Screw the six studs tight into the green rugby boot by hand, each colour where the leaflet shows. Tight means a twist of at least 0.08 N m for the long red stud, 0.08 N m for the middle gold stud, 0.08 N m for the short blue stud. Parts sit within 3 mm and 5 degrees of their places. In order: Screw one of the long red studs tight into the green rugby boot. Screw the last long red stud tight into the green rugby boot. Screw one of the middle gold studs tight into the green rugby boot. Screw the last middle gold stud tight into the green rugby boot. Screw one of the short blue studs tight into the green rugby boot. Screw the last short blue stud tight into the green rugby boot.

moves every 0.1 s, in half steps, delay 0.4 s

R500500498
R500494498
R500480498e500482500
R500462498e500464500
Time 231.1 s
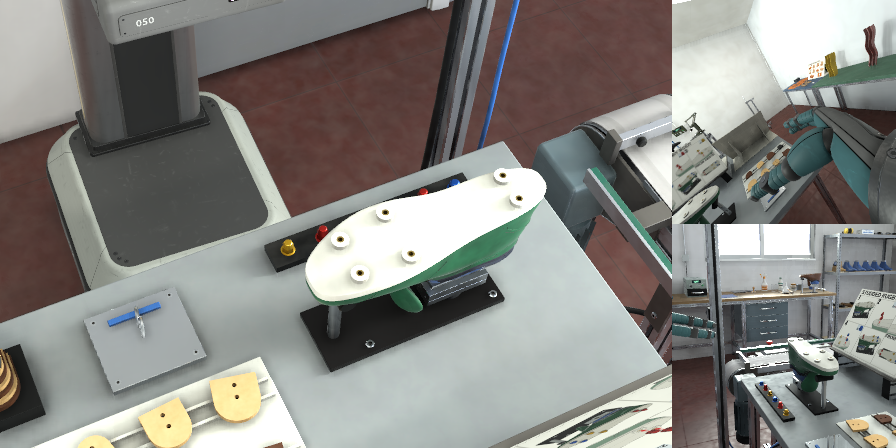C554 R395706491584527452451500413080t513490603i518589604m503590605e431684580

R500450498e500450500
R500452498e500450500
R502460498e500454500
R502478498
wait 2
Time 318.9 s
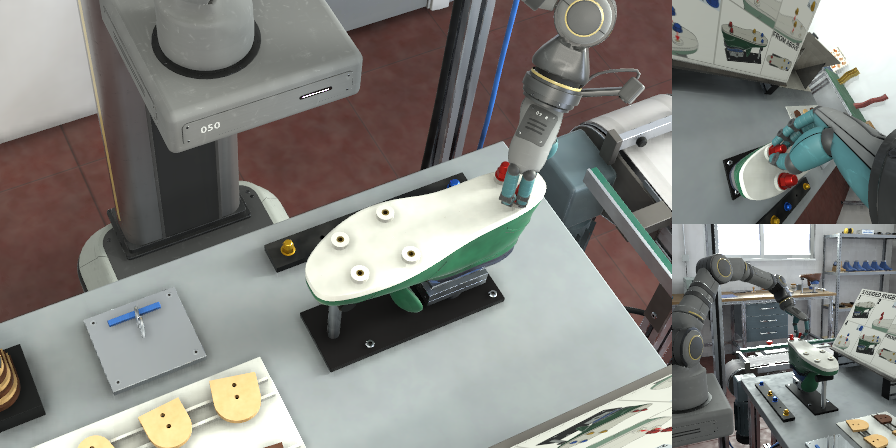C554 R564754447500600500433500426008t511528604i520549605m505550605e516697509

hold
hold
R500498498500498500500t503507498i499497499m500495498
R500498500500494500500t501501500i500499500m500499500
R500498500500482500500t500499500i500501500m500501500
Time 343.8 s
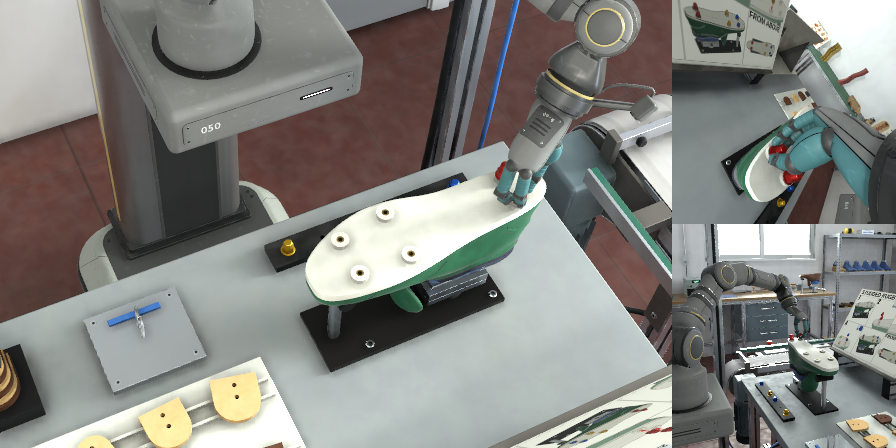C554 R565755447500600500436500423011t512527604i520549605m505552606e513693513

R498498500502378498500
R498498500502386498500t500501500m500500499
R496498498500394498500
R494500496500400500500
R494500496500402498500
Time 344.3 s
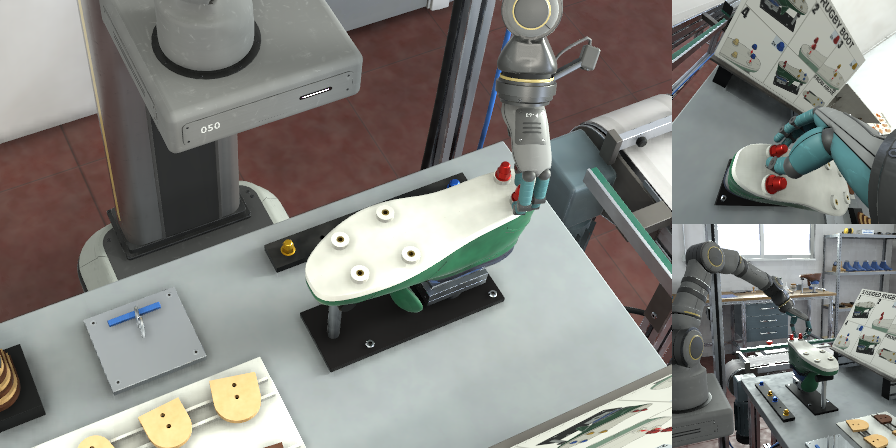C554 R565755448499600500522501402022t513521604i520556605m505557606e495679514

R498496496500402498500
R500496496502394496500
R500496496502384496500
R500496496504378496500
R500496496504376498500
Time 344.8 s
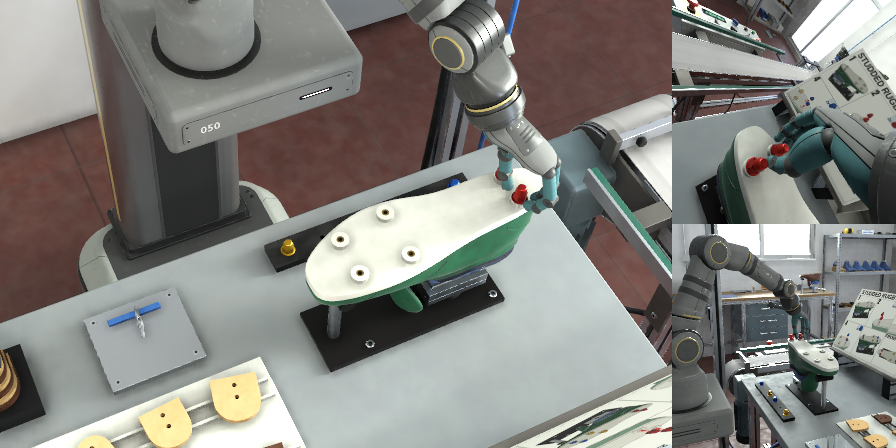C554 R564755448498600500587502450021t513522604i520556605m505557605e484678503

R498498498504376498500
R496500498502384498500
R494500498502422500500
R496500498502462500500
hold
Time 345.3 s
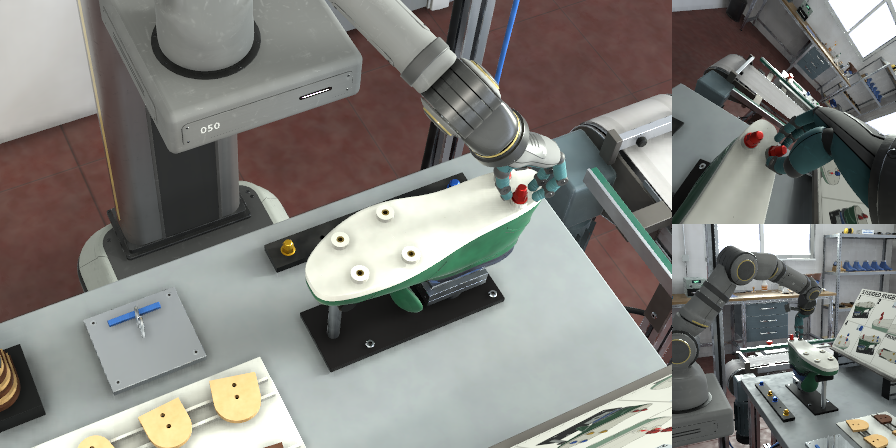C554 R565754448499600499592501539021t513522604i520556605m505557605e485692483

R498500500
hold
Rt500502500i500498500m500498500
Rt500505500i500495500m500496500
hold
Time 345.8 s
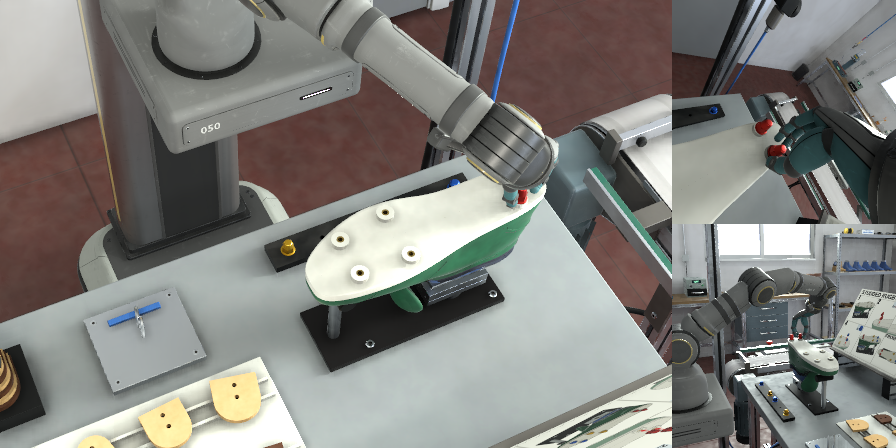C554 R564754448500600500565500576021t513522604i520556605m505557605e491701477

Rt500504500i500495500m500496500
Rt500504500i500495500m500496500
Rt500499500i500495500m500496500
Ri500495500m500496500
Rt500501500i500499500m501500500
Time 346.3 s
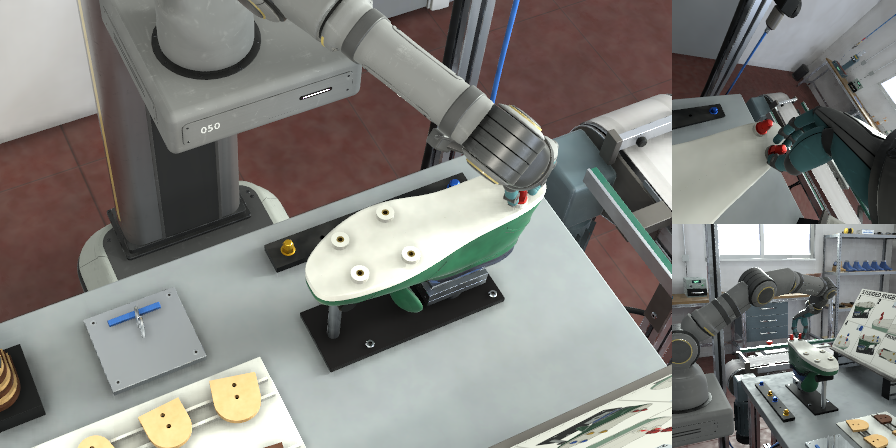C554 R564755448500600500566500576013t513526605i520551605m505553605e491701477

Rt501510498i499497499m500498499
Rt501518494i498494497m500495497
R498500498500508500500t502522492i498491496m499491496
R500498500500544500500m499490495
R500498500500584500500i498491496
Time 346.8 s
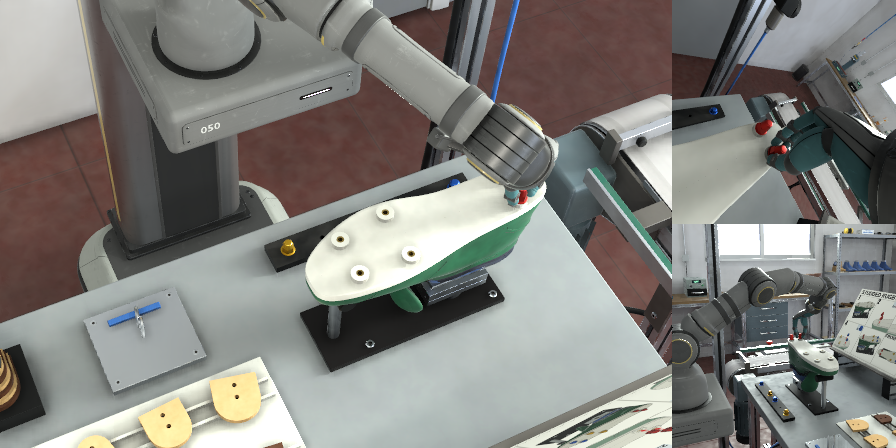C554 R564754448500600500566500576009t513526605i520548606m505550605e491701477

R500498500500612500500
R500500500500620500500i498492497
R500500500500622500500
R500500500500620502500
R500500500500614502500
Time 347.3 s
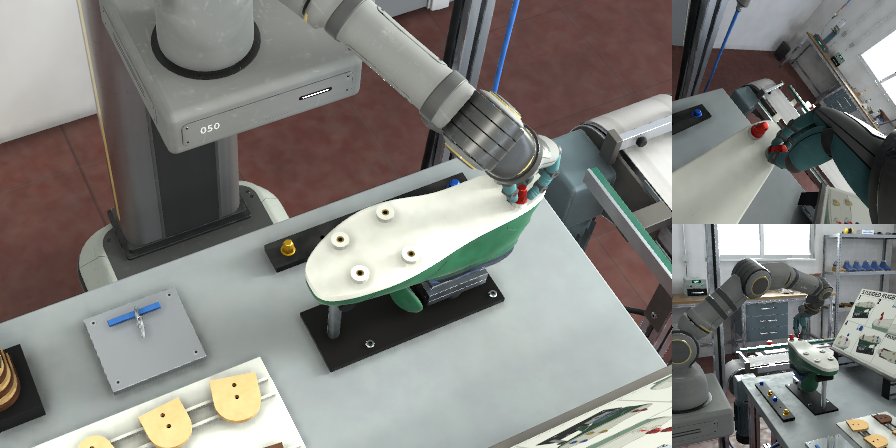C554 R564755448500600500591500541007t513528604i520546605m504549605e484691483

R500500500500606500500
R500502500498600500500
R500502500500596500500
R500500500500598502500
R500500498500606502500
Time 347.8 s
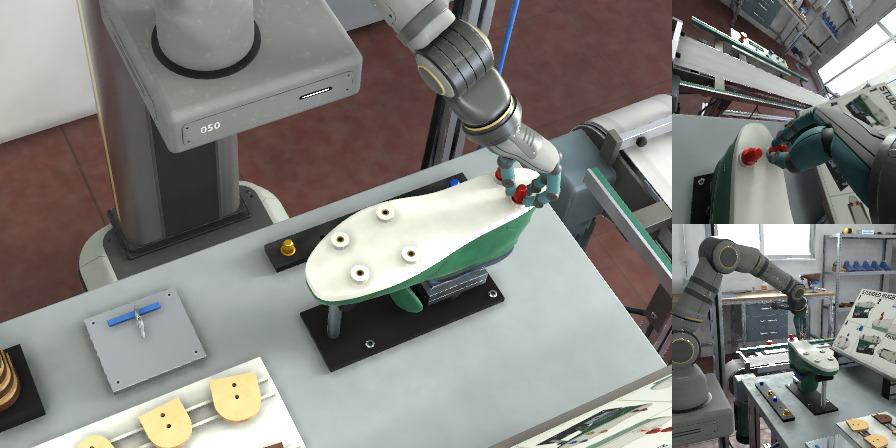C554 R564754448499600501587501451006t512529604i519546605m504550605e484678504

R500500498498610502500m500488495
R500500498496594502500
R500500498496570502500
R500500498498552502500
R500500498500546502500
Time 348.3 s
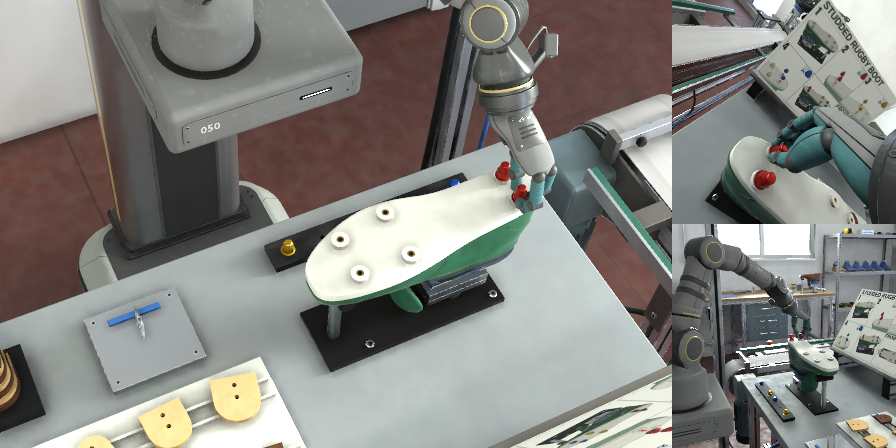C554 R565754448501600502525501403006t512529604i520547605m504551605e495679514

R500500498500544502500
R500500498500544502500
R498500498500544500500
R498500498502546500500t504516494i499494498m501489494
R498500498502546500500t505518493i499493497m500488494
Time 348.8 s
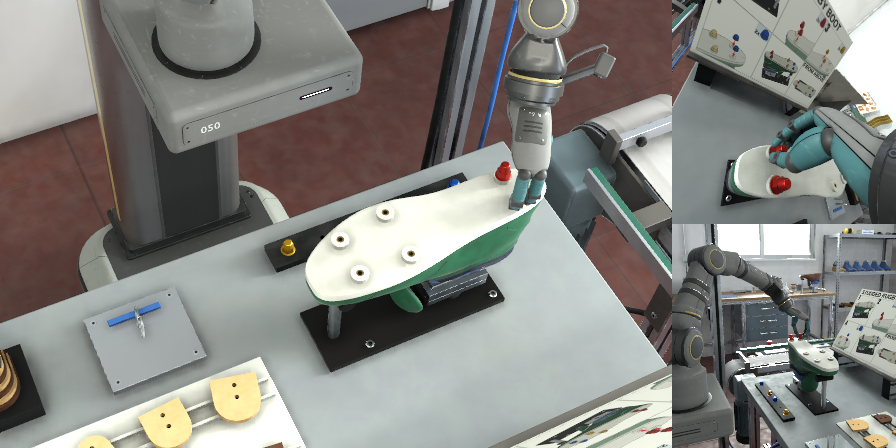C554 R565754447500600500478500402006t511529604i519546605m504550606e505685515

R498500498500544500500t506519492m500487493
R498500498500544500500t506516494i499495498m499488494
R498500498500544500500t507519493i498495498
R496500496500546500500i498494498m499487494
R496500498500546498500t508519493
